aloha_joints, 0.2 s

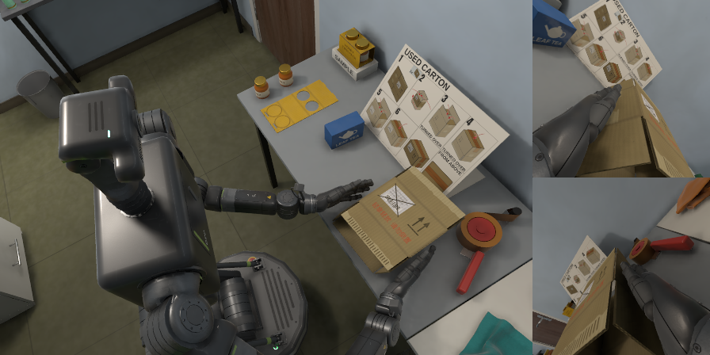R joints 41 40 -79 69 31 30 118, 527 -114 84, 10 99 -5, 99 -10 -12, 30, tips 55 104 75, 27 144 97, 4 154 102, -17 145 97, -39 121 88. L joints -4 2 -23 91 -75 -9 170, 486 26 83, 62 -78 -5, -77 -62 11, 30, tips 55 -104 74, 27 -144 97, 4 -153 102, -18 -145 98, -39 -120 88. Torso joints 358. Base. Camera 224 -385 1123, 2 51 -86, 95 -27 -14
[-0.071, 0.042, -0.397, 1.590, -1.313, -0.150, 2.969, 0.31, 0.055, -0.104, 0.074, 0.027, -0.144, 0.097, 0.004, -0.153, 0.102, -0.018, -0.145, 0.098, -0.039, -0.120, 0.088, 0.715, 0.704, -1.373, 1.202, 0.545, 0.516, 2.064, 0.31, 0.055, 0.104, 0.075, 0.027, 0.144, 0.097, 0.004, 0.154, 0.102, -0.017, 0.145, 0.097, -0.039, 0.121, 0.088, 0.358, 0.000, 0.000, 0.000]

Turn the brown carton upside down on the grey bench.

[-0.054, -0.018, -0.403, 1.549, -1.387, -0.164, 2.995, 0.31, 0.055, -0.104, 0.074, 0.027, -0.144, 0.096, 0.004, -0.153, 0.103, -0.017, -0.144, 0.098, -0.040, -0.123, 0.085, 0.694, 0.683, -1.346, 1.237, 0.556, 0.471, 2.023, 0.31, 0.055, 0.104, 0.075, 0.027, 0.144, 0.096, 0.005, 0.153, 0.102, -0.017, 0.145, 0.097, -0.040, 0.123, 0.085, 0.357, 0.000, 0.000, 0.000]
